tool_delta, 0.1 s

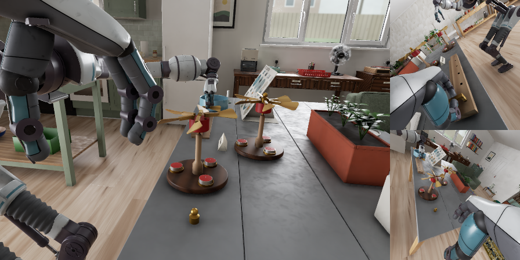R -115 103 263, 0 100 0, 79 0 61, 80, tips 21 8 153, 34 108 155, 9 108 155. L 83 359 1354, 0 100 -7, -1 7 100, 0, tips 25 -45 132, 28 -70 135, 9 -54 85. Base. Camera 406, 1 34 94, 100 -3 0

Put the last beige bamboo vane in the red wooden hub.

R500500500500500500501t500500500i500500500m500500500 L501471470500500503500t501492496i501509495m500500497 B500500500
